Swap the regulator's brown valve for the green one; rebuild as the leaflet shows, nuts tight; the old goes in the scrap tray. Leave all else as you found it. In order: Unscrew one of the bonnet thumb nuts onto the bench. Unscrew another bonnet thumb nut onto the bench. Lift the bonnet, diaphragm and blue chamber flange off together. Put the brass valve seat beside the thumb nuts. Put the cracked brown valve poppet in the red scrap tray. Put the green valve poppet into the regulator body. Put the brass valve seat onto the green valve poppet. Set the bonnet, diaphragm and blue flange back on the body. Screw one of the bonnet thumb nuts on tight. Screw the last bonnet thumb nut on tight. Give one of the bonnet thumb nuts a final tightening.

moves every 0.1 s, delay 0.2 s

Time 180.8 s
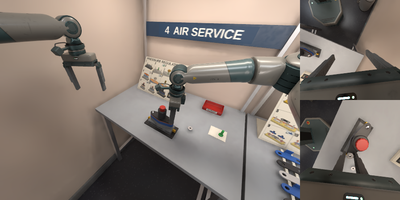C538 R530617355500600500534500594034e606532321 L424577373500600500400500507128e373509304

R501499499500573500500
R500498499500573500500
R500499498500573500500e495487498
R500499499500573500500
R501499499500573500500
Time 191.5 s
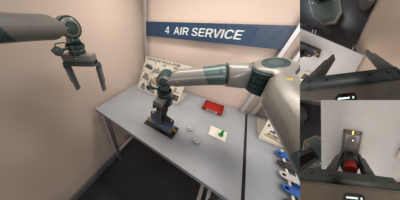C538 R518625364500600500559500581058e593539328 L424577373500600500400500507128e373509304

R500464498
R500466498
R501471499
R501481499
hold
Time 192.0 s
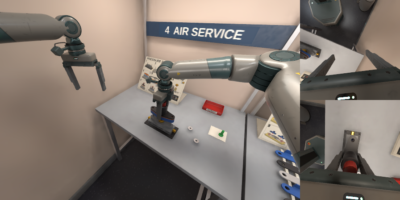C538 R518614364500600500559500581058e593533326 L424577373500600500400500507128e373509304

hold
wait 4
R502497498
hold
hold
hold
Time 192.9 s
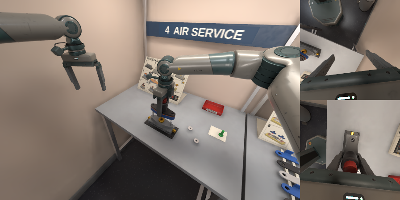C538 R518610364500600500559500581058e593531326 L424577373500600500400500507128e373509304

hold
R510504507
R521513516
R536525529
R547535537
R552544541
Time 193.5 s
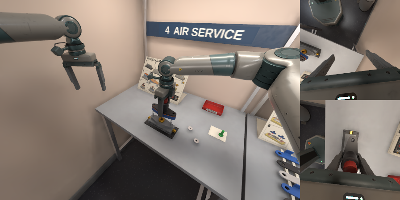C538 R521612366500600500559500581058e595532326 L424577373500600500400500507128e373509304

R550548540e512535501
R537546529e507531501
R524539518e502526502
R511526508e499518502
R504513502501500500500e499510501
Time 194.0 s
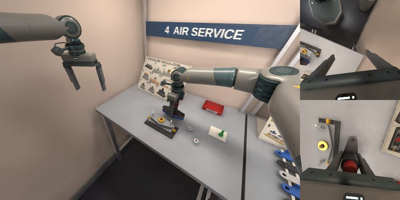C538 R539631381500600499559501580058e601545325 L424577373500600500400500507128e372509304

R501503500e498504501
Re498503501
hold
hold
hold
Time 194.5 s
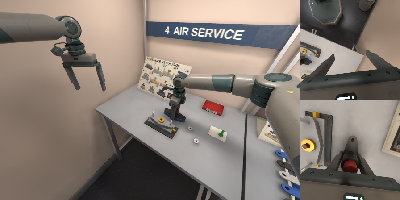C538 R542638384500600500559500581058e602550326 L424577373500600500400500507128e373509304

R500500499500500500525
hold
hold
hold
R501495498
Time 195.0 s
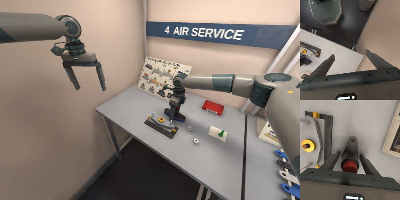C538 R542638384500600500559500581083e602550326 L424577373500600500400500507128e373509304

R501485498
R501472498
R501462499
R500451499
R499438498e497467496
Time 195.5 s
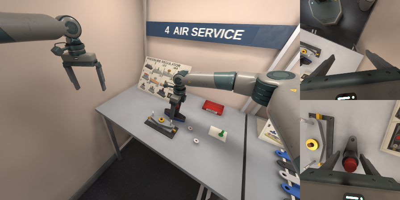C538 R542633384500600500559500580083e602548325 L424577373500600500400500507128e373509304

R495435497e494465496
R491444496
R481464491
R468485485
R456500473500500500471
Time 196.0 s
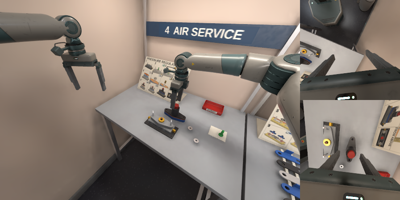C538 R540610383500600500559500581083e602535324 L424577373500600500400500507128e373509304

R449508459
R453510453
R465508455
R479505466
hold
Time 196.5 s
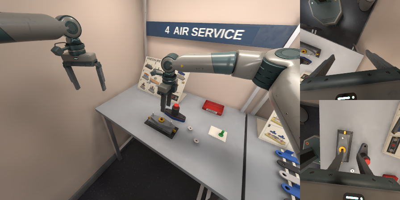C538 R522610370501600501559499581054e595532326 L424577373500600500400500507128e373509304

R497501492
R500500497
hold
hold
R501510499e498505502
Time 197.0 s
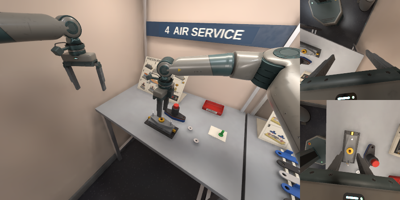C538 R518611364500600500559500580054e593531326 L424577373500600500400500507128e373509304

R501521499e499511503
R501531499e498518505
R501533499e498520505
R501529498
R500521498
R500511498
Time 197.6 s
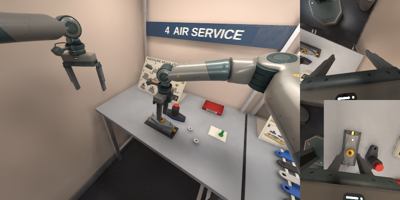C538 R518620364500600500559500580054e593536327 L424577373500600500400500507128e373509304

hold
hold
hold
R501499499500500501460
R501499499500500501460
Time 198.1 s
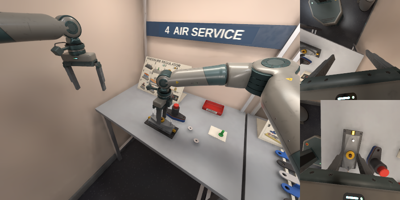C538 R518626364500600500559500581054e593539328 L424577373500600500400500507128e373509304

R501499499500500500460
R501499499500500500490
R501494499500500500490
R501483499500500500490
R501472499
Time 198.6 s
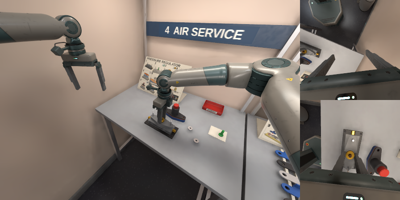C538 R518626364500600500559500581035e593539328 L424577373500600500400500507128e373509304

R501464499
R501467498
R501479499
R501490499
hold
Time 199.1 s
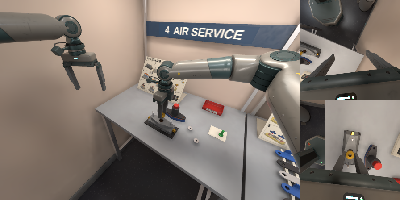C538 R518615364500600500559500581035e594534327 L424577373500600500400500507128e373509304

hold
hold
R505490496
R513483492
R529481483
R545485474e544490479
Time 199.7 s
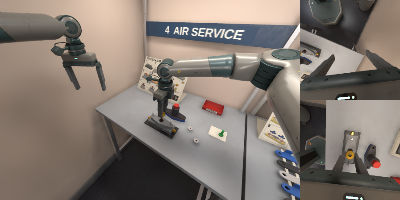C538 R518613363500600500559500581035e594532326 L424577373500600500400500507128e373509304

R557496467e555495473
R562507465
R558524467
R549540471
R536554478
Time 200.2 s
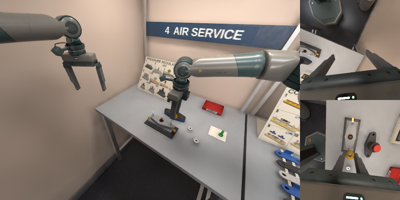C538 R535609354499600501559500581035e612529317 L425577373500600500400500507128e373509304

R523560485e518534495
R513554491e507530501
R506541495e502524503
R502525497e499514503
R500513498e499508502
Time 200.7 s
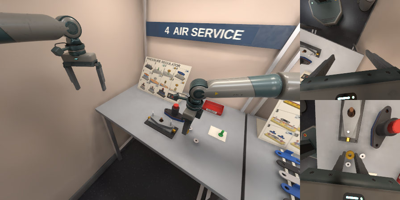C538 R550630345500600500559500580035e625541311 L424577373500600500400500507128e373509305

R500505499
R500501500500500500519
hold
hold
hold
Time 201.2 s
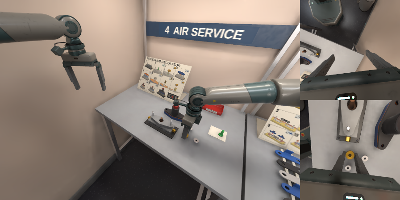C538 R550637345500600500559500581050e625544312 L424576373500600500400500507128e373509305

hold
hold
R500487499
R497474499
R487465501
R475464503
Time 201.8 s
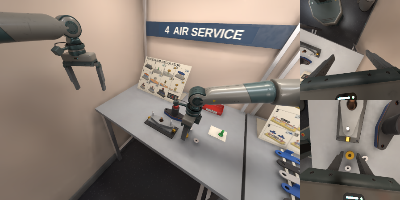C538 R550636345500600500559500581054e625544312 L424576373500600500400500507128e373509304

R457465511
R443466520e449480528
R436467531e438482531
R438468538500500500482e435485529
R450473537
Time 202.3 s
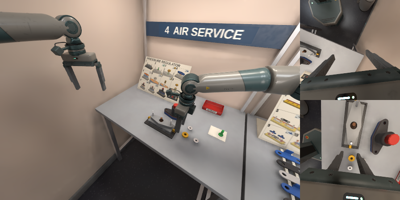C538 R538622349500600500559500580054e615536317 L424576373500600500400500507128e373509305

R464479531
R481487519
hold
hold
R500499499
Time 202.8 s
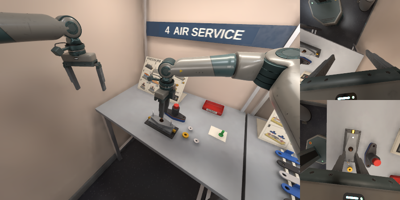C538 R519612363500600499559501580036e594532326 L425577373500600500400500507128e373509304

hold
hold
hold
hold
R502510500
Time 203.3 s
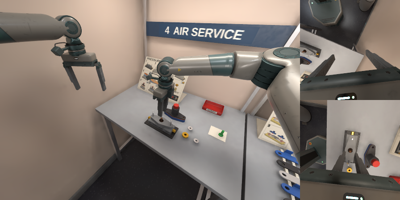C538 R518611364500600500559500580036e593531326 L424577373500600500400500507128e373509304

R502520500501500500500
R501530500
R501533500
R501528499
R501521498
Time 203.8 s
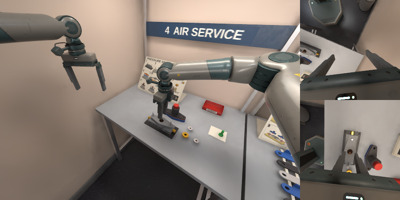C538 R518619364500600500559500580036e593535327 L424577373500600500400500507128e373509304

hold
hold
R500501499
hold
R501500499500500500464
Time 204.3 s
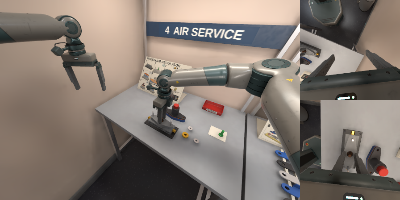C538 R518625364500600500559500581036e593539328 L424577373500600500400500507128e373509304

R501499499
hold
hold
R501494499
R501486499
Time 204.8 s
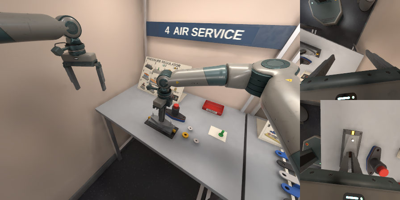C538 R518626364500600500559500581010e593540328 L424577373500600500400500507128e373509304

R501477499
R501471499
R501474499
R501483499
hold
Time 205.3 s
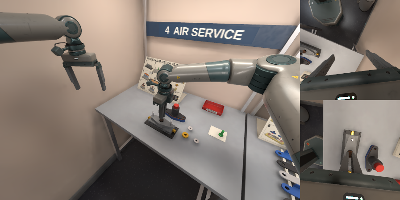C538 R518618364500600501559500580010e594536327 L424577373500600500400500507128e373509304

hold
hold
hold
R514499501
R529500505e520501493
R550501510500499501500e535503487
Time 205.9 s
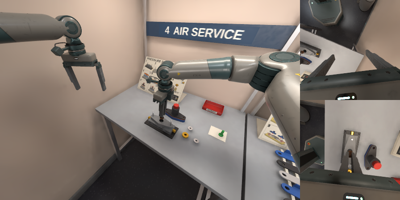C538 R518616364500600500559500580010e594534327 L424577373500600500400500507128e373509304

R565502514
R576503518
R581504520
R581504522500499499500
R581503523e535509480
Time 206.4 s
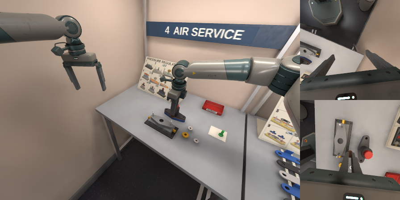C538 R538616369499600500559500581010e608536321 L425577373500600500400500507128e373509304

R580503524500499499500e530508481
R580503526e525508483
R579503527
R579503529501499499500
R578503530
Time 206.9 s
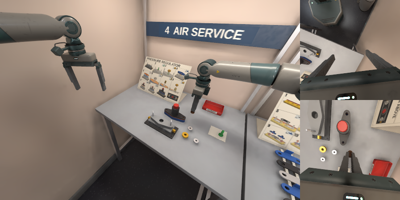C538 R572618379499600500558501582010e624539312 L424577373500600500400500507128e373509304

R578503532501499499500
R576503533
R572503532501499499500
R560502528
R545501521501499499500
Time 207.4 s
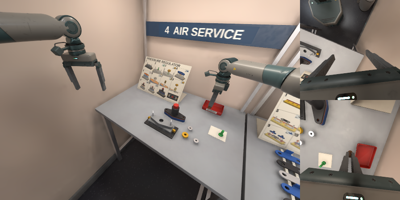C538 R605620392499600499557501582010e627545310 L424576373500600500400500507128e372509304

R526500513
R512499505
hold
hold
hold
